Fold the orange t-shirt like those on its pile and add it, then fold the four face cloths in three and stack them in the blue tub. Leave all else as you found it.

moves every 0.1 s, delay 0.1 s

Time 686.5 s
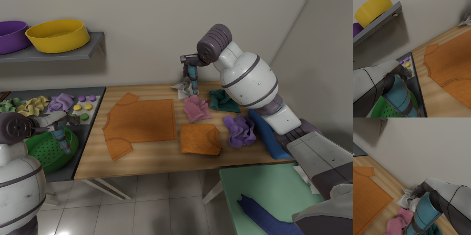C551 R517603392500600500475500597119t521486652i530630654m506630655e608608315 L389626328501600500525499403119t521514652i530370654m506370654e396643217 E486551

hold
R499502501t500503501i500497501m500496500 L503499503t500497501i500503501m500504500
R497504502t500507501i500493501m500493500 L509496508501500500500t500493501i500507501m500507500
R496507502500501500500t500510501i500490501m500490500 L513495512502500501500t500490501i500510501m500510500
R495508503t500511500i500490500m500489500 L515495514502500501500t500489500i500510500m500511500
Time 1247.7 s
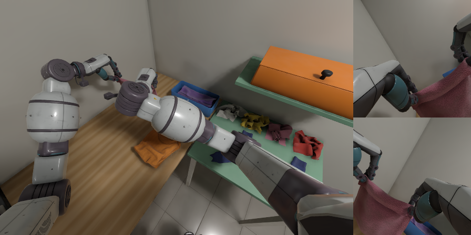C551 R469605384505585552521448583000t525556650i529577654m506570655e560628311 L423606407531585543460553425000t522463653i530441654m506444652e393631271 E493551

Re483520478
hold
hold
hold
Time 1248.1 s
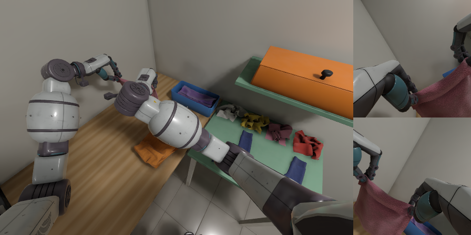C551 R469605384505585552521448583000t525556650i529577654m506570655e556633306 L423605407531585543460553425000t522463653i530441654m506444652e394631271 E493551

hold
hold
hold
hold
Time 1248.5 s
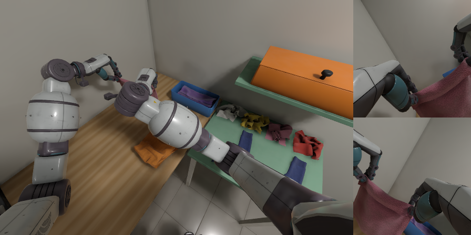C551 R469605384505585552521448583000t525556650i529577654m506570655e556633306 L423605407531585543460553425000t522463653i530441654m506444652e393631271 E493551

R505498502500501500500 L505498503500501500500
R510497505500502500500 L510496506
R513495506501503500500 L514495509500502500500
R514496506501504500500 L515496509
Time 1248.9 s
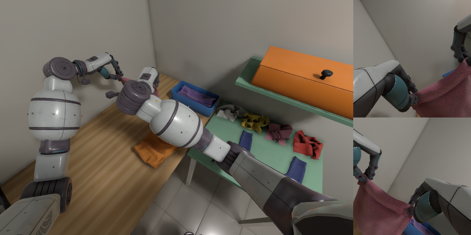C551 R472604385506585553523447582000t525556650i529577654m506570655e557632306 L426604409532585542459552425000t522463653i530441654m506444652e395630273 E493551

R516495507501504500500 L516495509501502499500
R517494507500504499500 L517494509501502499500
R519494507500504499500 L519494510501502500500
R521493508501504500500 L522493512501502500500
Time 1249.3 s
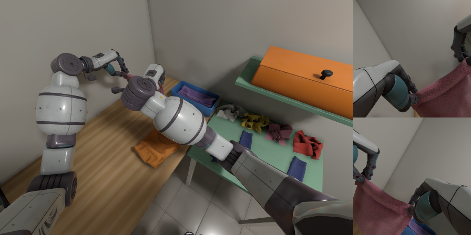C551 R480601388510584553527447580000t525556650i529577654m506570655e560632307 L434602413534584542457553427000t522463653i530441654m506444652e398629278 E493551

R524494509501505500500e512496503 L525494512501503499500e515496516
R526493509501506499500e513495504 L527492513501503499500e517496517
R529492510501507499500e513495504 L530492513501503500500
R530493510501507499500e506503496 L532494513501503500500
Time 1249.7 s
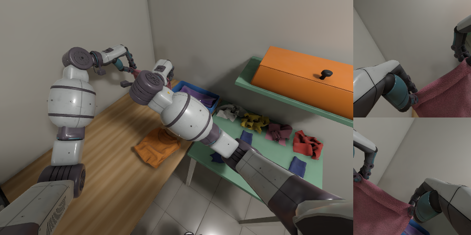C551 R491599392515584553534446577000t525556650i529577654m506570655e565630308 L445599419536584541455554430000t522463653i530441654m506444652e404627285 E493551

R532493510501507499500e501509490 L534493513501503499500
R534494509501507499500e504508491 L535493513501503499500
R536495509502508499500e502509488 L537493512501504500500
R537495509502508499500e503508488 L539495511501504500500
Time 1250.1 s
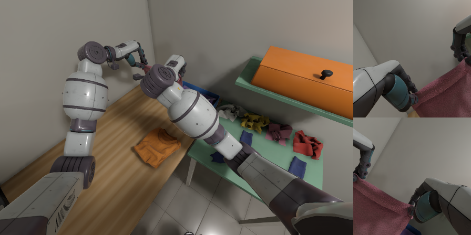C551 R505596396521583552541444572000t524556650i529577654m506570655e566634304 L460596424539583540451556433000t522463653i530441654m506444652e412625293 E493551

R538497507501508500500e505508488 L540496510502502499500e515495512
R539497505501507499500e503510487 L540498507e505494509
R539499503501507499500e506509487 L540498504e500493508
R537498502501507499500e513504492 L539497503501500499500e498492508
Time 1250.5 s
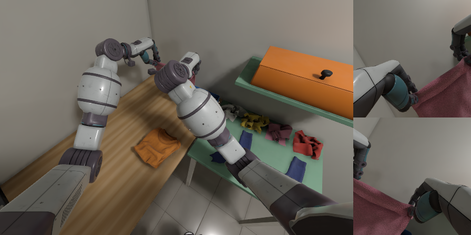C551 R522595399526582551548443567000t524556650i529577654m506570655e567637298 L477595428540582540451557434000t522463653i530441654m506444652e415622297 E493551

R536498503501506499500e518500496 L538497503e504494508
R535499504501506499500e518499497 L536500503e504494508
R531500506501505499500e516499498 L534500504501501500500e502491509
R528499507501505499500e514497499 L529498506e498488510
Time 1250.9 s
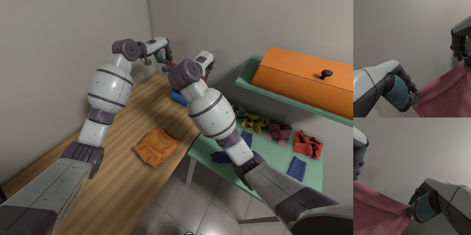C551 R536594400531581550552442562000t524556650i529577654m506570655e575637297 L493594429541582541450557435000t522462653i530441654m506444652e416619301 E493551

R523501508 L525500508501500499500e497487511
R521500510 L522500509e502489510
R519500510501500499500 L520501510501500499500e502489510
R518499510 L519499510e500487511
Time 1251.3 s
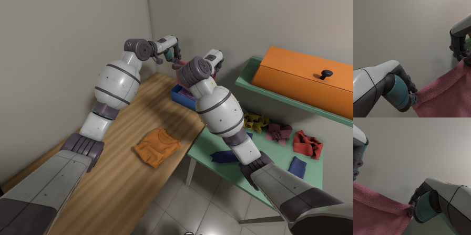C551 R546594404533581549553441561000t524556650i529577654m506570655e580636297 L503594433542581542451559435000t522462653i530441654m506444652e417613306 E493551

R516501509 L515500510e501489509
R514500509 L514499509501500499500e501488509
R512500509 L512499509e498486509
R511501508 L510500509e500489508
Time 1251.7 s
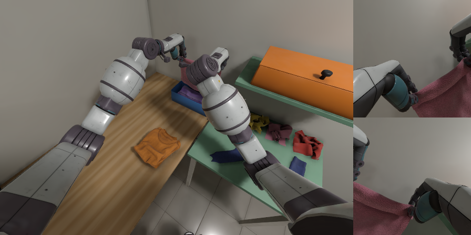C551 R552594408533580550553441561000t524556650i529577654m506570655e584635297 L510594437542580543452559436000t522462653i530441654m506444652e417608310 E493551

R506500505501500499500 L506501505
hold
R500499500 L500499500501500500500
hold
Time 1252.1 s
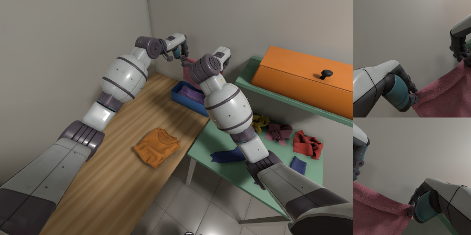C551 R554594410534580550553440560000t524556650i529577654m506570655e585634297 L511594439542580543452560436000t522462653i530441654m506444652e417607311 E493551

hold
hold
hold
R500500499500500501500
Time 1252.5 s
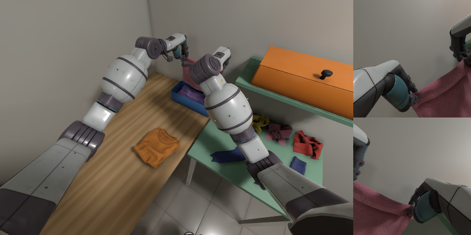C551 R554594410534580550553440560000t524556650i529577654m506570655e585634296 L511594439542580543452560436000t522462653i530441654m506444652e418607311 E493551

R500500499
hold
hold
hold
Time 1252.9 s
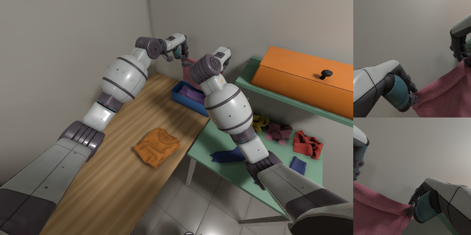C551 R554594410533580550553440560000t524556650i529577654m506570655e585635296 L511594439542580543452560436000t522462653i530441654m506444652e418607311 E493551

hold
R502502502499500500500 L502502501499500500500
R504503503498500501500 L503504503498500501500
R505504504 L505505504498500502500
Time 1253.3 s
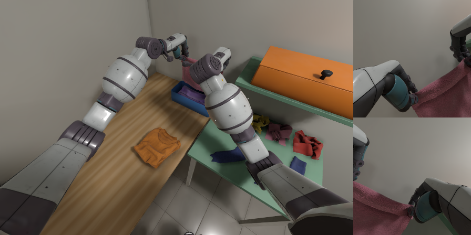C551 R555595410533581549553441561000t524556650i529577654m506570655e585635297 L512595439542581542451559435000t522462653i530441654m506444652e419606312 E493551

R505505504499500502500 L505505504498500502500
R505507503498500502500 L505506503498500502500
R505507503498500502500 L505506503498500502500
R504509503497500502500 L505507503498500502500
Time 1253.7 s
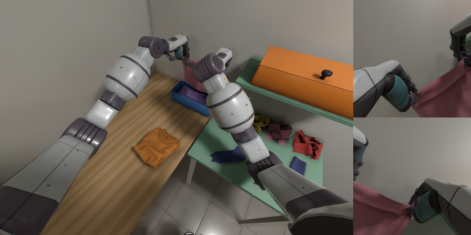C551 R557598412530583547555444563000t524556650i529577654m506570655e585635296 L514598441539583539450555434000t522463653i530441654m506444652e421605313 E493551

R503510503497500502500 L503510503497500502500
R502512503498500502500 L501513503497500502500
R501514502498500503500 L501514502498500502500
R500514499497500503500 L500514500497500502500
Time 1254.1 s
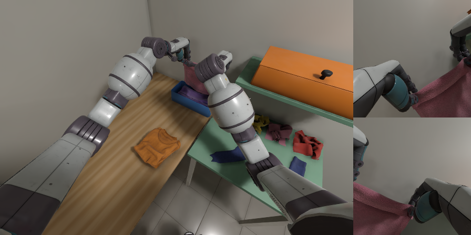C551 R557603413527586544557449565000t524556650i529577654m506570655e585636295 L515603442537586536448551432000t522463653i530441654m506444652e423604314 E493551

R499513497497500502500e500502496 L498513497497500502500
R496512493497500502500e499503495 L495512493497500502500
R493512489497501503500e496505494 L493513489497500503500
R490511487497501503500 L491511487497500503500
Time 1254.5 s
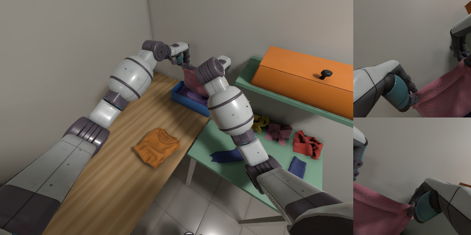C551 R556609410524588540559454567000t524556650i529577654m506570655e584638292 L513609439534588532446546429000t522463653i530441654m506444652e421605313 E493551

R490509486498500502500 L490508487497500502500
R491508487498500501500 L491508487497500501500
R492509488497500502500 L492510488498500502500
R494509491497500502500 L494510491498500502500
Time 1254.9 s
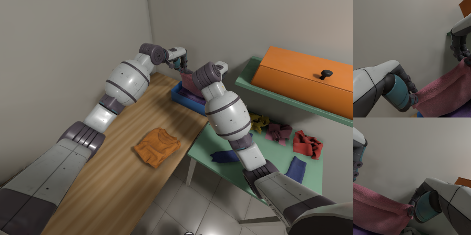C551 R552613404522590537560458568000t524555650i529577654m506570655e582640289 L509613433532590529445542428000t522463653i530441654m506444652e417608310 E493551

R496510494498500502500 L496509494497500502500
R497510496498500502500 L497510496
R498510497498500502500 L498510498498500502500
R499510498498500502500 L498511498497501502500
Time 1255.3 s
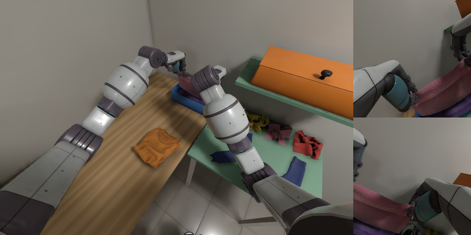C551 R550617402519592534561462570000t524555650i529577654m506570655e580642287 L508617431529592526445539426000t522463653i530441654m506444652e416609309 E493551

R499510498498500501500 L499509499
R499509499498500501500 L499509499498500501500
R500508499 L500509499
R500507500499501501500 L500507499499500501500
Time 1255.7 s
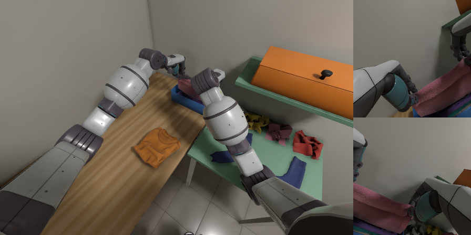C551 R550621401517593532561464570000t524555650i529577654m506570655e580643285 L507621430528593524444536426000t522463653i530441654m506444652e416609309 E493551

R500507500499501501500 L500507499499500501500
R500504500499500501500 L500504500499500501500
hold
hold
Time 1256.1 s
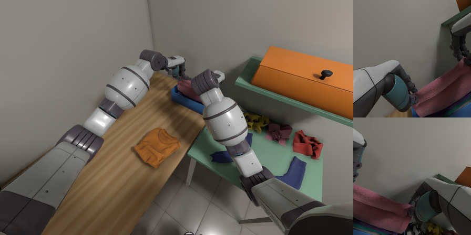C551 R550623401516594531562466571000t524555650i529577654m506570655e579644285 L507623430527594522443534425000t522463653i530441654m506444652e416609309 E493551

hold
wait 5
R501502501 L501502502
R502504503e504499501 L502503504
R503505505 L503505504
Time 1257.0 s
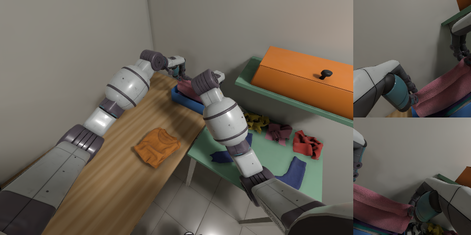C551 R550624402517594531562466571000t524555650i529577654m506570655e580643285 L508624431527594522443534425000t522463653i530441654m506444652e417609309 E493551

R504504505 L504505505
R504505505499500501500 L504505506
R505506506 L504505506499500501500
R505508508 L504507507
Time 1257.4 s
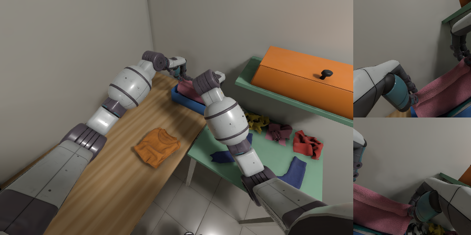C551 R552626404516594530562467571000t524555650i529577654m506570655e580643285 L509626433527594522443533425000t522463653i530441654m506444652e419609310 E493551

R506509508 L505508509
R507510509500500501500 L507510510
R508510511499500501500 L507510510499500501500
R509510512499500501500 L508511512
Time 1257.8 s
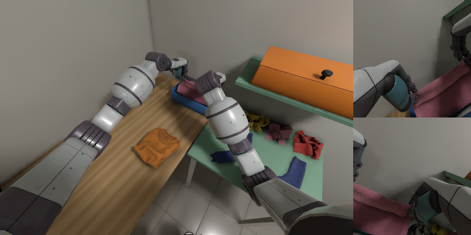C551 R555630408515594529562468571000t524555650i529577654m506570655e581643285 L512630437526594521443532425000t522463653i530441654m506444652e424607313 E493551

R509511513499500501500 L509511514
R509512513 L509512513499500501500
R508511511499500501500 L507510511
R505509507499500502500 L505509507499500502500
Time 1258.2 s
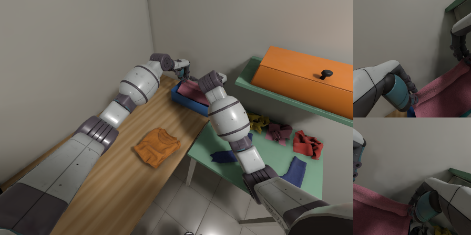C551 R558635413514595528563470572000t524555650i529577654m506570655e582642286 L516634442525595519442530424000t522463653i530441654m506444652e431604316 E493551

R502509502499500502500 L501510502499499502500
R498508498499500502500e501501498 L499508498498499502500
R496507495498500502500 L496507495498500502500
R495505493498500502500 L495505493498500502500
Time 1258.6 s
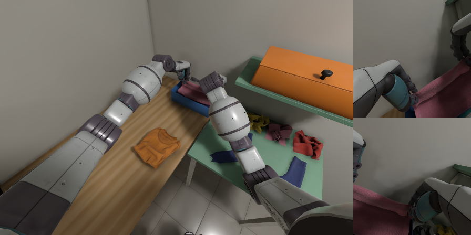C551 R558638413511596525563473573000t524555650i529577654m506570655e582642285 L515638442522596517442527423000t522463653i530441654m506444652e432604316 E493551

R495505492498500502500 L494506492498500502500
R494505491498500501500 L494505492498500501500t503466487
R494504491498500501500 L495503492498500501500
R495503492 L494503492498500501500
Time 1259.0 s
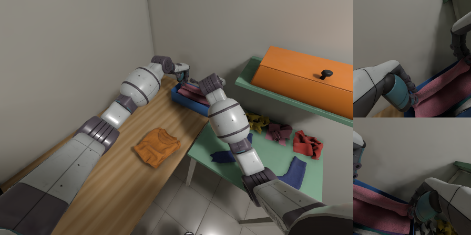C551 R555640409509597523564477573000t524555650i529577654m506570655e580644283 L513640438520597514442523422000t522463653i530441654m506444652e429606315 E493551

R496502493499501501500 L495502493
R497502496 L497501496
R499501499499500500500
R500500500 L500500500
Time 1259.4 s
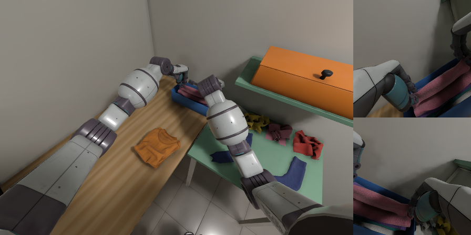C551 R554641408508597522564478573000t524555650i529577654m506570655e580645283 L512641437520597513441523422000t522463653i530441654m506444652e428607314 E493551

hold
hold
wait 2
R500499500
hold
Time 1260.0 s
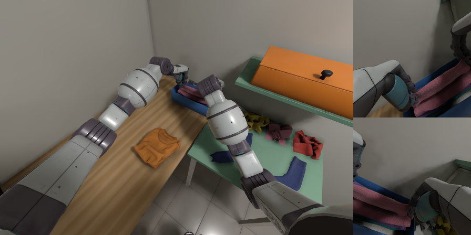C551 R554641407509597521564478574000t524555650i529577654m506570655e580644283 L512641436520597513441522422000t522463653i530441654m506444652e427607314 E493551

hold
hold
R499501499 L499501499499500501500
R497501497499500501500 L499502499
R497502496 L499503499498500501500
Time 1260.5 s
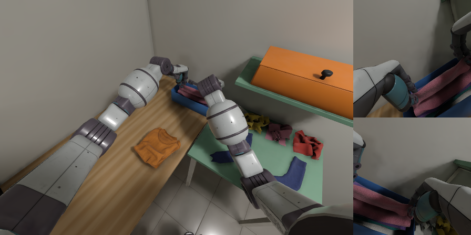C551 R553641407508597521564479574000t524555650i529577654m506570655e579645282 L511641436519597512441521422000t522463653i530441654m506444652e427607314 E493551

R498503497499500501500 L499504499498500501500
R499504498498500502500 L500504500498500502500
R501505500497500502500 L501505501498500502500
R502505503497500502500 L502504503497500502500
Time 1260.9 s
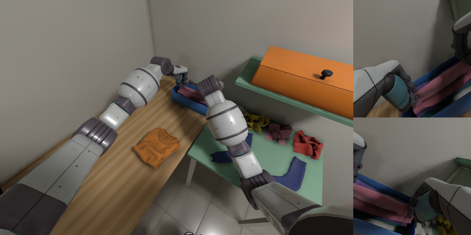C551 R553642406506598519565482574000t524555650i529577654m506570655e579645282 L511643436517598510441518421000t522463653i530442654m506444652e429606315 E493551

R503505504497500503500 L502505503497500502500
R503504504 L503503504498500502500
R503503503498501502500 L502503503498500502500
R502502503 L502501503
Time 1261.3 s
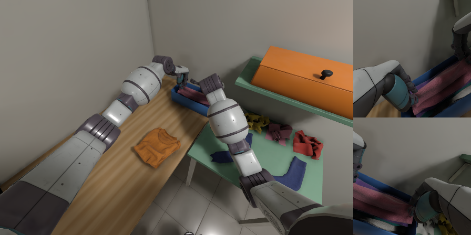C551 R554645407503599515565487575000t524555650i529577654m506570655e578645283 L512645437514599506440513421000t522463653i530442654m506444652e432603317 E493551

R502500503499500501500 L502501503499500501500
hold
L500500501
hold
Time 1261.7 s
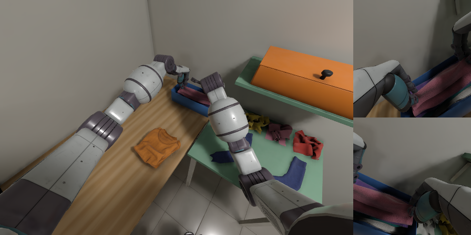C551 R554645408502599514565488575000t524555650i529577654m506570655e578644284 L513645438513599505440512421000t522463653i530442654m506444652e433602318 E493551

hold
L500500501497500502500
L501501502494500505500
L503500503491500507500
L503500503488500509500e525467519
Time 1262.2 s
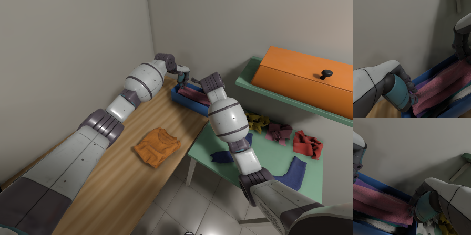C551 R554644408502599514565488575000t524555650i529577654m506570655e578644284 L513645438509600499440505420000t522463653i530442654m506444652e438597321 E493551

L503500503487500510500e530458522
L502499503487500510500
R500501500 L501500502489500509500e536461516
L501499502492500507500
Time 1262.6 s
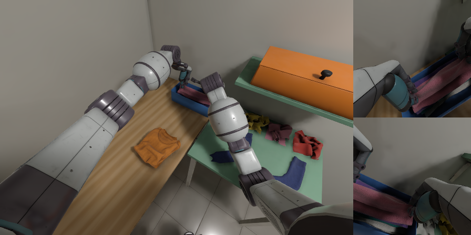C551 R554645408502599514565488575000t524555650i529577654m506570655e578644284 L513646439496598480440482422000t522463653i530442653m506444652e452581329 E493551

hold
hold
hold
hold
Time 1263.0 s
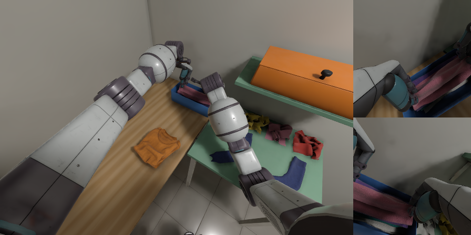C551 R554645408502599514565488575000t524555650i529577654m506570655e577644284 L513646439492597476441475423000t522463653i530442653m506444652e456576331 E493551

hold
hold
L500500500503500498500t503467489i498520490m501506497e485505499
Rt500514494i500486495m500493496 L499499499506500496500t502475492i499509495m501498499e469513496
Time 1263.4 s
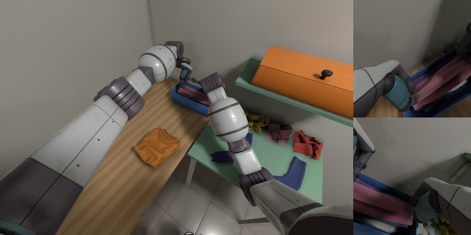C551 R554645408502599514565488575000t524555650i529577654m506570655e577644284 L513645439492597476441476423000t522463653i530442653m506444652e454577330 E493551

Rt498494500i500497498m500505498 L496500498509500493500t500491498i500489502m500486502
Rt497480502i500505500m500512499 L496501496511500490500t499503500i500479501m500481502e452528488
Rt497477503i500507501m500513500 L497501496513500489500t499507501i499480501m500477502e453529485
Rt498480503i500508502m500510501 L498500496513501489500t499510501i499482499m500483501e460527484
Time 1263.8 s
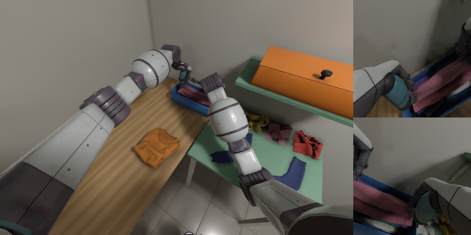C551 R554645408502599514565488575014t522543652i530578653m506578654e578644284 L513645439502600490440493420013t522461652i530427655m506428654e436587326 E493551

Rt500493501i500503501m500503501 L499500496510501491500t500505500i500493499m500492500
L498500497508500493500t500501500
Rt500502500m500499500 Li500501500m500501500
hold
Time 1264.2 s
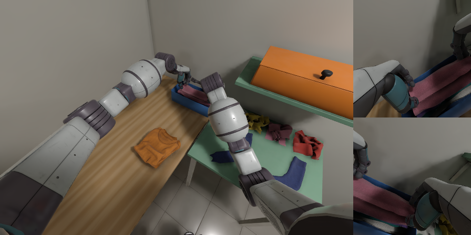C551 R554645408502599514565488575031t521532653i530583655m506584655e578644284 L512645438513599505440512421031t521467653i530416654m506416654e427594321 E493551

R500497500t500501500 L501497500
R500494500 L500494500501500499500
R500490500501500499500 L500489500
R499487499502500498500e504497504 L499488500501500499500
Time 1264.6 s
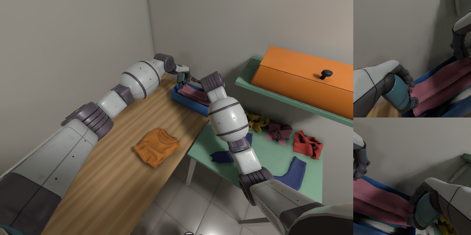C551 R554643408502599514566488575030t521533653i530583655m506583655e577644285 L513643438514599506440513421030t521467653i529416654m506417654e426594321 E493551

R499483499503500497500 L499484499503500498500
R499482499504500497500 L499482498504500497500
R498482498505500496500 L499482497505500496500
R498481497505500495500 L498481497506500495500
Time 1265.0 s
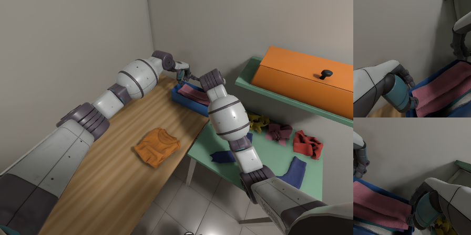C551 R554636408506598519565481574030t521533653i530583655m506583655e579643286 L512636438517598510441518422030t521467653i529416654m506417654e421595320 E493551

R497483497505500496500 L497484497505501496500
R497486497504500496500 L498486497504501496500
R499489498503500497500 L499489498503500497500
R500492499502500498500 L499494498502500498500e497508495
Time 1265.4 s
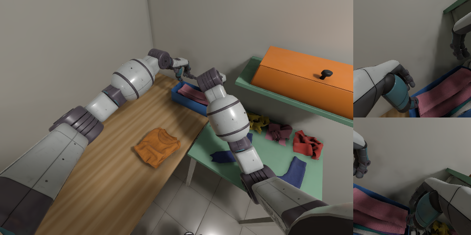C551 R554629407512596526563472572030t521533653i530583655m506583655e580643286 L512629437523596517442528423030t521467653i529416654m506417654e417597317 E493551

R499496499 L500496499e500507496
Le501503498
hold
hold
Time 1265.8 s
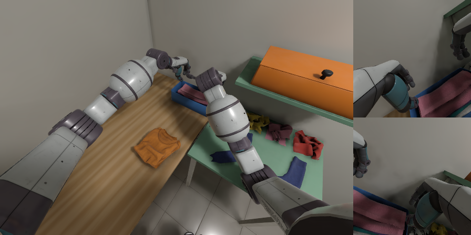C551 R553627407513595527563471572030t521533653i530583655m506583655e580642286 L511628436524595518442529424030t521467653i529416654m506417654e417598316 E493551

L500501499500500500500
hold
R500498499t500497500i500503500m500503500 L499498499t500504500i500496500m500496500
R498496497501499499500t500494500i500506500m500506500 L498496497501499500500t500508500i500493500m500492500
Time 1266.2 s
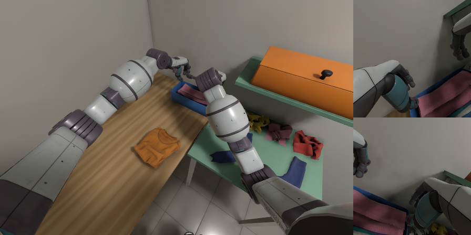C551 R553628406513595527563471572030t521533653i530583655m506583655e580642286 L511628436524595519442529424030t521467653i529416654m506417654e417598316 E493551

R496494494501498498500t500491500i500509500m500509500 L496494494502498499500t500511500i500490500m500489500
R495494492501498498500t500489500i500511500m500511500 L495492492502498499500t500511500i500489500m500489500
R495493491501498498500t500489500i500511500m500511500e506500498 L493491491502498499500t500511500i500489500m500489500
R494491490501497498500t500488500i500511500m500511500 L493489491502498500500t500511500i500489500m500489500
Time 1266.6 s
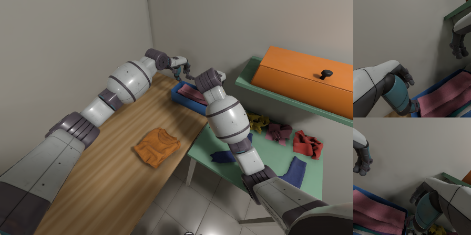C551 R552625404515595529561468573052t521522653i530594655m506595655e582643285 L510625434524595521444532423055t521479653i529404654m506404654e412600314 E493551

R492491488502496498500t500488500i500511500m500511500 L491489489502497500500t500512500i500489500m500489500
R491490486502496497500t500488500i500511500m500511500 L489487487503497499500t500512500i500489500m500489500
R490491484501496497500t500489500i500511500m500511500 L487488485503496499500t500512500i500489500m500489500
R489490483500495498500t500489500i500511500m500511500 L486488484503496499500t501511500i500489500m500489500
